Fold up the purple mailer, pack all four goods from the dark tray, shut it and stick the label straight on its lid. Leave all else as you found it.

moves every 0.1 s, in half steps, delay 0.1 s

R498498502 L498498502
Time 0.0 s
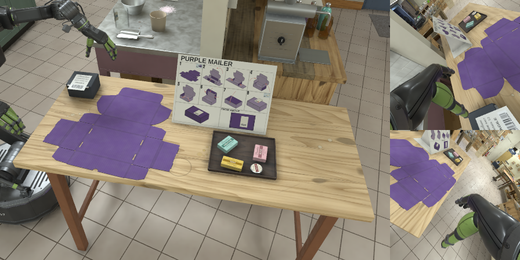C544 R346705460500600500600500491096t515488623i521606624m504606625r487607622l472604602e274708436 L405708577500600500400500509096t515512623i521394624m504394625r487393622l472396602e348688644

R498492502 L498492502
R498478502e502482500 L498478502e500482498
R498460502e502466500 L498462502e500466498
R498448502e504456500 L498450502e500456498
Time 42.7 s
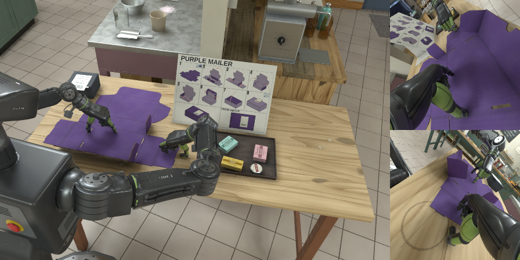C544 R491761482490599503403490521029t516516607i516578607m506544574r490540566l478539559e514701408 L413758511502600501400502499068t516511622i515399625m506456574r490460566l478461560e322712477

R478498504t500499500
R476498505
R482498502
R488498501
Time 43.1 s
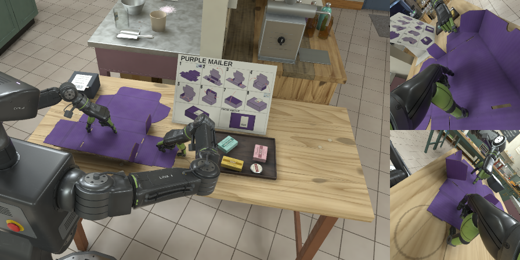C544 R487761483490599503403490521030t515515607i516578607m506544574r490540566l478539559e514701408 L413758511502600501400502499068t516511622i516399625m506456574r490460566l478461560e322712477

R494494501t501500500
R494488501
R496478500t501501500
R494472499
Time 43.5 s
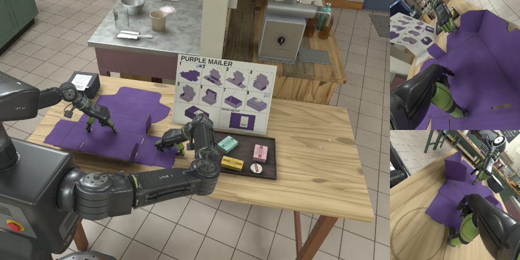C544 R486760483490599503403490521031t516514608i516578607m506544574r490540566l478539559e514701408 L413758511502600501400502499068t516511622i516400625m506456574r490460566l478461560e322712477

R492470499t501502499
R490468501
R488464501t500503499
R486464503t500503499e503482506
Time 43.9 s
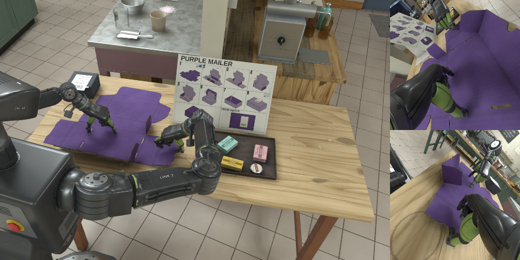C544 R486754483490599503403490521031t516514608i516578607m506544574r490540566l478539559e515698408 L413758511502600501400502499068t516511622i516400625m506456574r490460566l478461560e322712477

R484466504e501484508
R482468504t500503498e501486506
R480468502
R480470502t499503498
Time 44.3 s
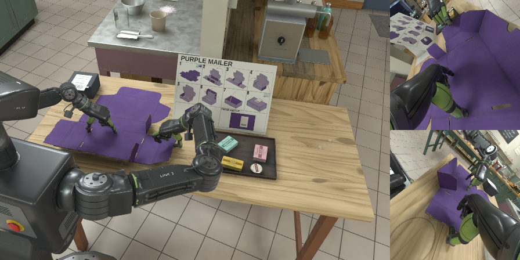C544 R483747484490599503403490521029t517516607i516578607m506544574r490540566l478539559e516695408 L413758511502600501400502499068t516511622i516400625m506456574r490460566l478461560e322712477

R478470504t499502499
R480470504t499499500
R480470504t500498501
R478472504
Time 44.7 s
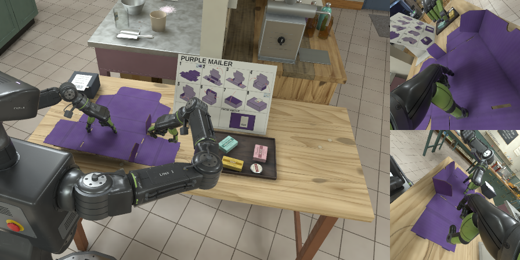C544 R479741485490599503403489521027t516518606i516578607m506544574r490540566l478539559e516693409 L413758511502600501400502499068t516511622i516400625m506456574r490460566l478461560e322712477

R472472505
R468468505t500499500 Li501509502
R461464508
R449462511
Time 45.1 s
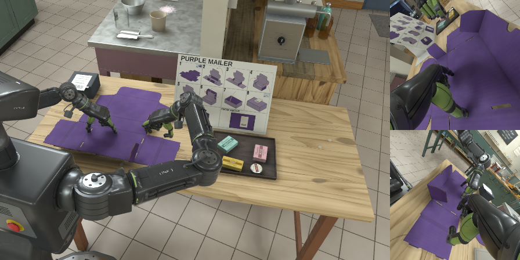C544 R473735486490599503403489521029t516516607i516578607m506544574r490540566l478539559e515691412 L413758511502600501400502499068t516511622i516400625m506456574r490460566l478461560e322712477

R439464513e489484525
R431466515e485484530
R425474516e482486534
R419482517
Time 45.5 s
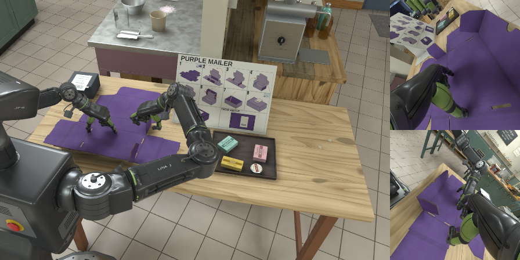C544 R460727489490599502403489521029t516516607i516578607m506544574r490540566l478539559e511688418 L413758511502600501400502499068t516511622i515399625m506456574r490460566l478461560e322711477

R435480513
R463470508
R484460502
R488456501
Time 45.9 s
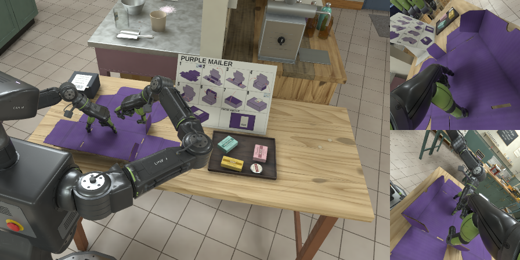C544 R448723492490599502403490521029t516516607i516578607m506544574r490540566l478539559e508686423 L413758511502600500400502499068t516511622i515399625m506456574r490460566l478461560e322711477

R492466501
hold
hold
hold
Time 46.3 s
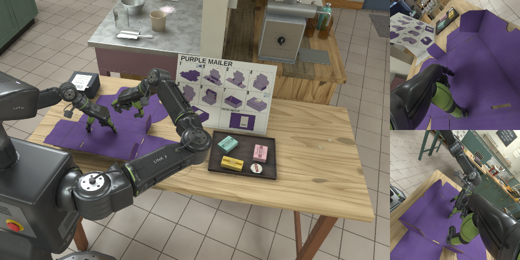C544 R447717492490599502403489521029t516516607i516578607m506544574r490540566l478539559e508684424 L413758511502600501400502499068t516511622i515399625m506456574r490460566l478461560e322711477

hold
hold
R504488500
R512480501
R536490496
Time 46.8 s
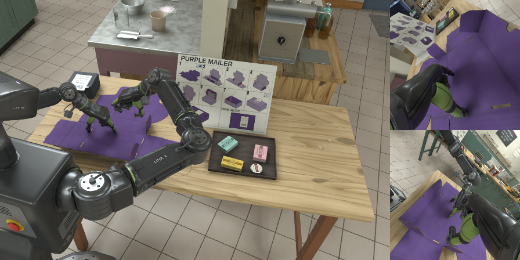C544 R448715492490599502403489521029t516516607i516578607m506544574r490540566l478539559e508683423 L413758511502600501400502499068t516511622i515399625m506456574r490460566l478461560e322711477

R561516489e518504476
R584550481e526520459
R598574476e527530453
R602588473e523536453
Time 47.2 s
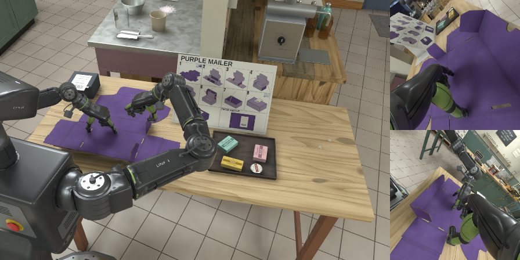C544 R465725489489599503403489521029t516516607i516578607m506544574r490540566l478539559e513687415 L413758511502600501400502499068t516511622i515399625m506456574r490460566l478461560e322711477

R598594474e516538462
R590600474e509538473
R580604477e504536479
R557598484e497534492
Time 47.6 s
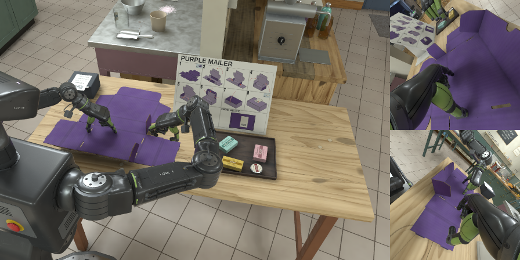C544 R485746484489599503403489521029t516516607i516578607m506544574r490540566l478539559e516695408 L413758511502600501400502499068t516511622i515399625m506456574r490460566l478461560e322712477

R537588490
R517564494
R504536498
R498514500
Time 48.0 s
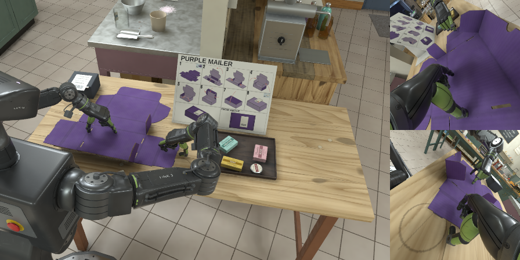C544 R490761483489599503403489521029t516516607i516578607m506544574r490540566l478539559e514701408 L413758511502600501400502499068t516511622i515400625m506456574r490460566l478461560e322711477

R498502500
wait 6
Rt499499500
hold
hold
hold
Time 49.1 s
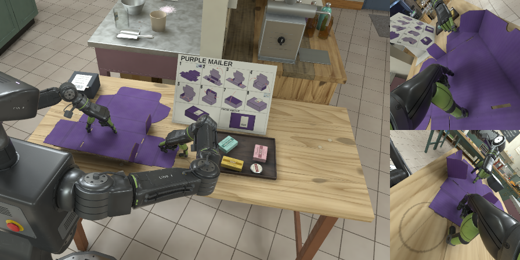C544 R490761483490599503403490521029t516516607i516578607m506544574r490540566l478539559e514701408 L413758511502600501400502499068t516511622i515399625m506456574r490460566l478461560e322711477

hold
R498500498
R492498499
R484498500
R480498502
R482498502
R486498501
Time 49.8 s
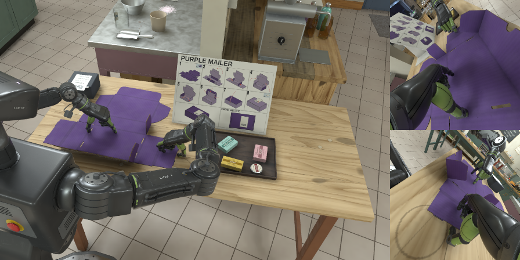C544 R487761483490599503403490521030t515516607i516578607m506544574r490540566l478539559e514701408 L413758511502600501400502499068t516511622i515399625m506456574r490460566l478461560e322711477

R492496501
R494490501
R494484501t501501500
R494476501
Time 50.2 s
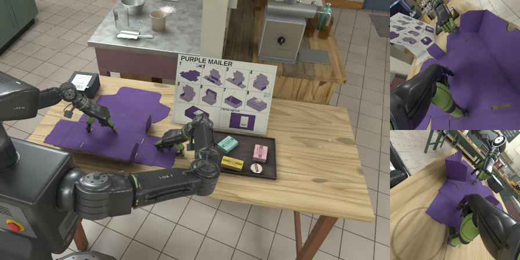C544 R486760483490599503403490521031t515515607i516578607m506544574r490540566l478539559e514701408 L413758511502600501400502499068t516511622i515400625m506456574r490460566l478461560e322712477

R494470501
R492466501t501502499
R490466501t501503499
R486466501
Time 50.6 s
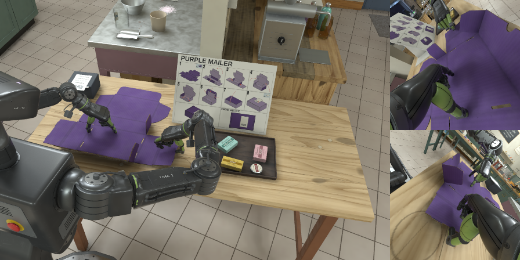C544 R486754483490599503403490521031t516515608i516578607m506544574r490540566l478539559e515699408 L413758511502600501400502499068t516511622i515400625m506456574r490460566l478461560e322712477

R484464502e503484508
R482466502t500503498e503482506
R482468504
R480468504t500503498
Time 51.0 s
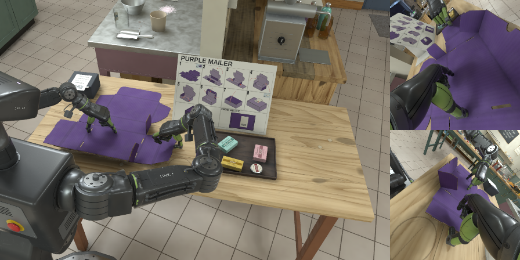C544 R484748484490599503403490521029t516516607i516578607m506544574r490540566l478539559e516695408 L413758511502600501400502499068t516511622i515400625m506456574r490460566l478461560e322712477

R476468505
R476470503
R476472503
R474472505
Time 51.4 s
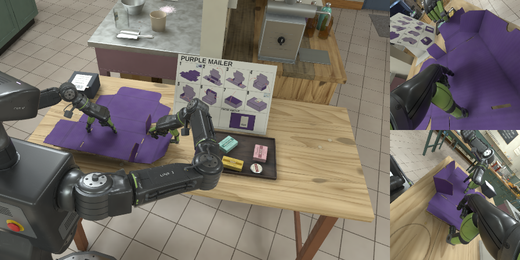C544 R480742484490599503403490521028t516518606i516578607m506544574r490540566l478539559e516694409 L413758511502600501400502499068t516511622i515400625m506456574r490460566l478461560e322712477

R470470505
R466466506t500499500
R463466508
R453462511
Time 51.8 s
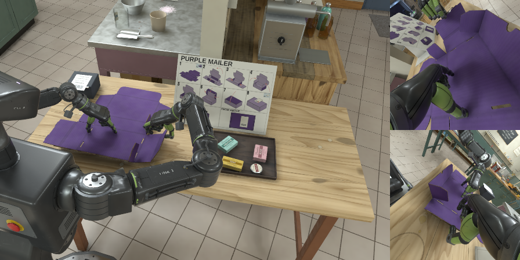C544 R474736486490599503403490521028t516517606i516578607m506544574r490540566l478539559e515692411 L413758511502600501400502499068t516511622i515400625m506456574r490460566l478461560e322712477

R443462512t499499500e490484523
R433464513e487482530
R425470516e483486532
R421480516e478492539
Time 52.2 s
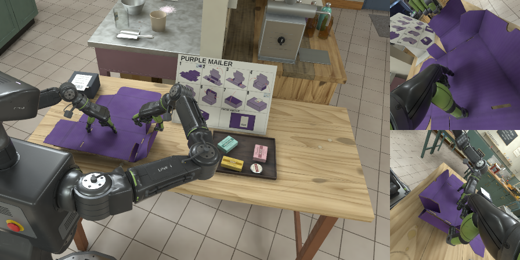C544 R462728488490599502403490521029t516516607i516578607m506544574r490540566l478539559e512688417 L413758511502600501400502499068t516511622i515400625m506456574r490460566l478461560e322712477

R425484516e476494539
R449476511e484490524
R474464505
R486458501
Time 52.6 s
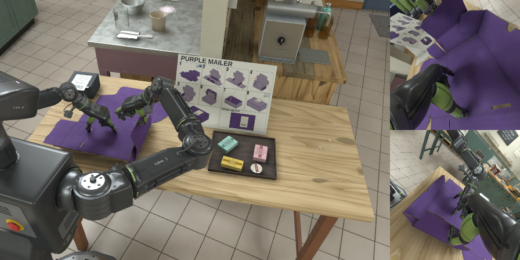C544 R448724491490599502403490521029t515516607i516578607m506544574r490540566l478539559e509686422 L413758511502600500400502499068t516511622i516400625m506456574r490460566l478461560e322711477

R490460501
R494476501 Li501509502
hold
R500498498
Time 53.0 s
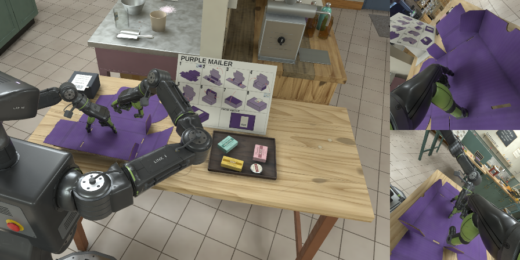C544 R447717492490599502403489521029t515516607i516578607m506544574r490540566l478539559e508684424 L413758511502600501400502499068t516511622i515399625m506456574r490460566l478461560e322711477

hold
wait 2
R498502500500506500500t500497503i499503505 L497506494t501492503i500510503
R498506500500514498500t500493511i499512516 L497494494t500491503i500516497
R496510498498524498500t500484517i499526516 L497472494t499492502i500514496
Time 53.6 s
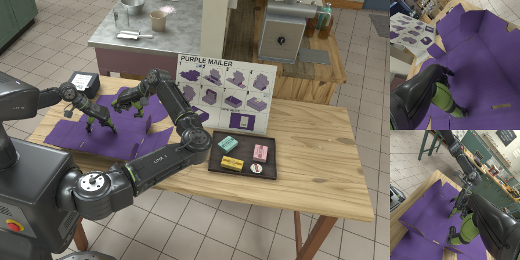C544 R446718492490599502404489524031t515515608i515580610m506544574r490540566l478539559e508684423 L413757511501600500400501499065t516508623i515401626m506456574r490460566l478461560e322711477

R494512499498532498500t497476513i500523510 L496452496t498498501i500508495
R490516499498538496500t499480506 L496438496500498502500t499501500i501508484
R492518501498540496500t501489500i501503499e511484487 L491440491500494502500t500485501i501513497m500500499r500499499l501500499
R492516501498542496500t502495499e509482489 L482450482498488504500t500497500i500499499m500501500r500499500l501500500
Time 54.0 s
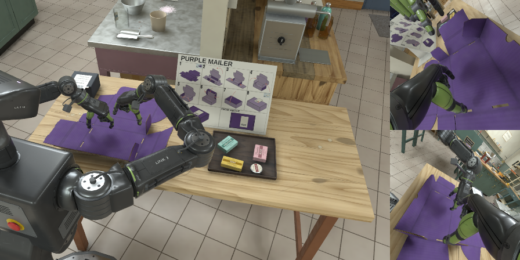C544 R445721492493600502412493547068t514490624i515604624m506544574r490540566l478539559e511682419 L412748510499600500400499498051t515504625i516420615m506456574r490460566l478461560e321706479

R492516501498542496500 L473462473499482506500t500494497i500500494m500501500
R490516501498542496500 L464474464499476506500t500496491i500497493m500500501r500500501
R490520501498542496500 L455486456497472506500t500492487i500501492
R490518501498542496500 L453488455497470508500t501485487i500502500m500499500
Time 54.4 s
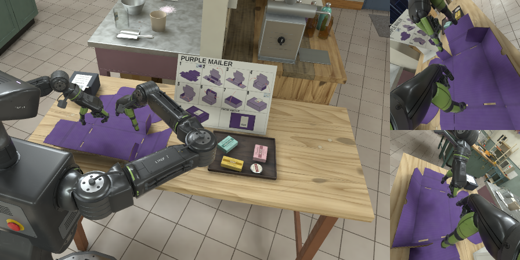C544 R444726493496600501431496572070t516487623i515602625m506544574r490540566l478539559e511680419 L406741503495600498402495483039t516493621i516421610m506457574r490460566l479461560e312703477

R492518501498542496500 L453490455497470508500t501481498i502514495m500500497r500500497l500500498
R492520501498540496500 L455494455495470509500t500500499i500501498m500500499r500500499l500500499
R492522501498538496500 L453500453495470509500t500501496i500500498e464488486
R492530501498532498500 L453504455497470508500t500507494i499493501m500500502r500500502l500500501
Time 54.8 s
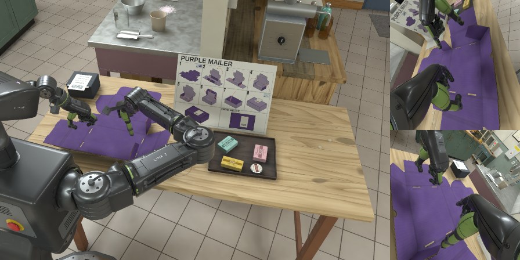C544 R442730493499600500456500590070t516487623i515602625m506544574r490540566l478539559e509679421 L396739493490599494408489461024t516480614i517427607m506456573r490460565l479461559e303701474

R496540500500524498500e490512515 L453506455497468508500t500502495m500500501r500500501
R498552498500512498500e493518511 L455508455497470508500t500501497
R498556498 L457510456497472508500i500499500
R500560498 L464518464497476508500
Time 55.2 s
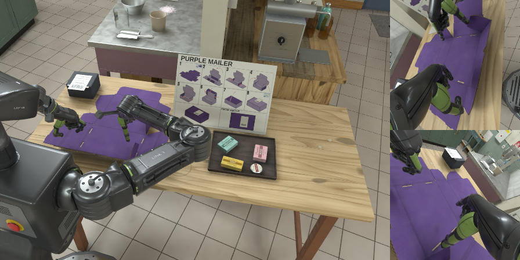C544 R442740494501600499469501595070t516487623i515602625m506544574r490540566l478539559e508683424 L386741484487599489420483442029t516484607i516423608m506457574r490460566l479461560e296701470

R500554498 L475524472497482506500
R500544498 L486526481498490502500
R500526498 L493518493
R500512498 L498510496
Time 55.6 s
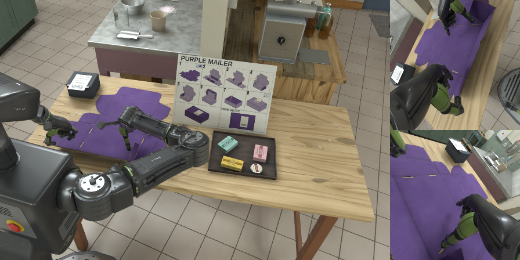C544 R442751494501600499469501595070t516487623i515602625m506544574r490540566l478539559e507689424 L381746479485598486428480434029t516484607i516422608m506457574r490460566l479461560e294703467

hold
hold
hold
R500518498 L500522500
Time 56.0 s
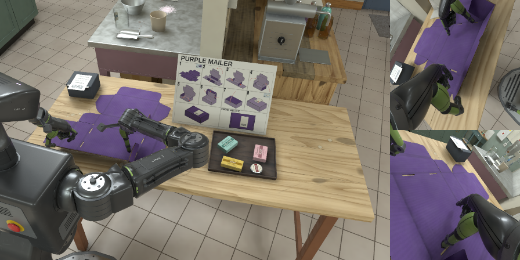C544 R442752494501600499469501595070t516487623i515602625m506544574r490540566l478539559e507689424 L381747479485598486428480434029t516484607i516422608m506456574r490460566l479461560e294703467

R500536498 L502544502
R500536498 L502550504e503518492
R500522498 L503538510e504508496
R502514496 L504514518
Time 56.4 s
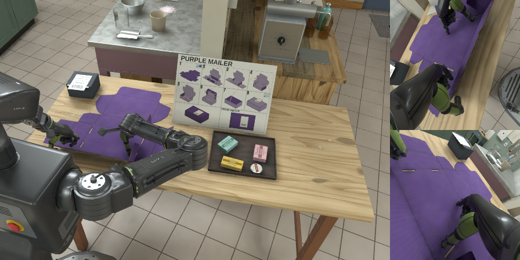C544 R441758494500600500469500595070t516487623i515601625m506544574r490540566l478539559e506692424 L381757480485598486428480434029t516484607i516422608m506456574r490460566l479461560e294706466

Ri500506498 L507492527500502500500
Rt500501500i501506498 L512476539500510500500
Ri501507497 L519472548500518500500
Rt500501500 L528476557500522500500
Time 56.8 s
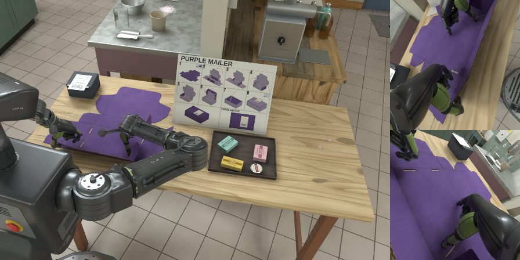C544 R441758494500600501469500595071t515487623i515603624m506544574r490540566l478539559e507693424 L383753488484598487423479439030t516484607i516422608m506457574r490460566l479461560e297704469

Ri501506498 L539484560500522500500t499500500
Ri501506498 L548496551500524500500
Ri501506498 L552504539500524500500
L554504520500524500500
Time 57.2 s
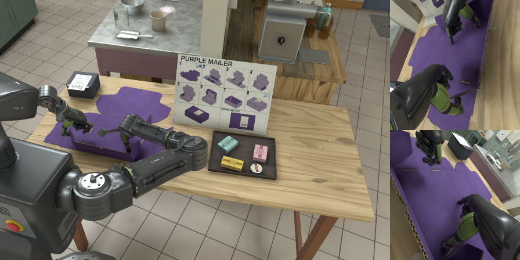C544 R441758494501600500469500595074t515487622i515608623m506544574r490540566l478539559e506692424 L393752499482598489414479454030t516484607i516422608m506456574r490460566l479461560e307704475

L555498502500522502500
Rt499502501i501501500 L553498486499516508500
Ri501500500 L548498477496508515500
Rt499502500 L543498465494506517500
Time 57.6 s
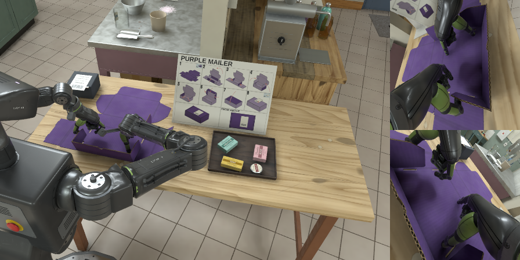C544 R441758494501600499469501595074t515487623i515609622m506544574r490540566l478539559e506692424 L404753498475596490410473465030t515484607i516422608m506457574r490460566l479461560e320704479

Ri501499501 L536500456496506517500
L527504451496506515500
Rt499503500i501498501 L519506450496506515500t501500500e541492508
Rt498503500i501497501 L511508455496504515500e531494505
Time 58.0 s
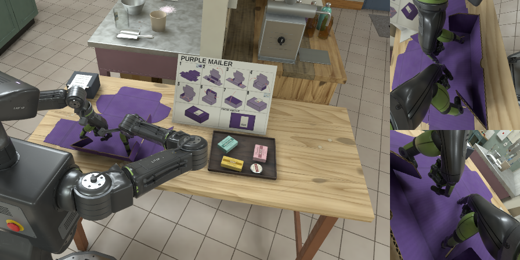C544 R441758494501600500469501595073t516487622i515608623m506544574r490540566l478539559e506692424 L409753488463592488413461470030t515484607i516422608m506457574r490460566l479461560e330704481

Rt498504500 L506508461497504510500
Rt498505501 L501506476499502506500
Rt498506502i500495502
R502510498500500500500
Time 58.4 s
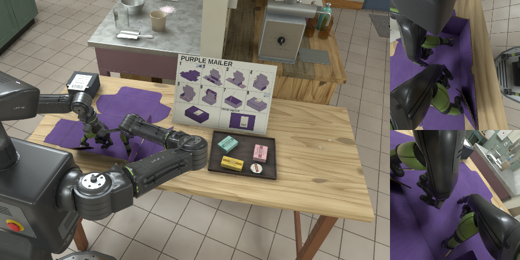C544 R442758494500600499469501595074t515487622i516609622m506544574r490540566l478539559e506692424 L410755483458590487415456472030t516484607i516422608m506457574r490460566l479461560e334704482

Ri501494503
Rt499506501i501494502
Ri501494502 Lt501500500
hold
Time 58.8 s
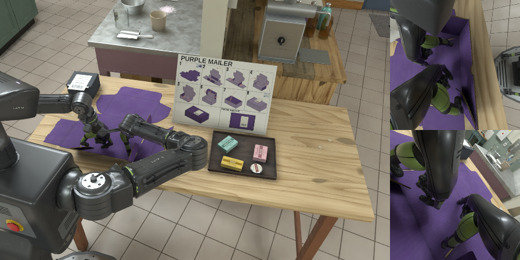C544 R442758494500600500469500595071t515488622i516606624m506544574r490540566l478539559e506692424 L410755483458590487415456472030t516484607i516422608m506457574r490460566l479461560e334704482

Ri500495502 L498500500
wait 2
Rt499504501
hold
L500490498
L500472500
Rt499505501 L499448506500502498500
